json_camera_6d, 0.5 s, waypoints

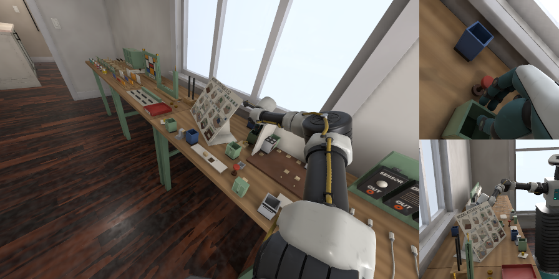R 282 -49 837, -13 79 60, 59 -43 69, 13, tips 15 33 124, 24 60 126, 7 61 125, -10 40 66, -21 39 60. Base. Head -45 30. Camera 503, 13 -79 -61
{"arm": {"position": [0.282, -0.049, 0.837], "rotation": [-0.797, -0.442, 0.410, 0.590, -0.426, 0.686], "gripper": 0.013, "thumb": [0.015, 0.033, 0.124], "index": [0.024, 0.060, 0.126], "middle": [0.007, 0.061, 0.125], "ring": [-0.010, 0.040, 0.066], "little": [-0.021, 0.039, 0.060]}, "base": [0.000, 0.000, 0.000], "head": [-0.787, 0.523]}

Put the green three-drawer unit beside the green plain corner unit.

{"arm": {"position": [0.282, -0.049, 0.837], "rotation": [-0.802, -0.438, 0.407, 0.584, -0.426, 0.691], "gripper": 0.000, "thumb": [0.015, 0.039, 0.124], "index": [0.024, 0.051, 0.125], "middle": [0.007, 0.053, 0.125], "ring": [-0.010, 0.041, 0.067], "little": [-0.021, 0.039, 0.060]}, "base": [0.000, 0.000, 0.000], "head": [-0.772, 0.526]}
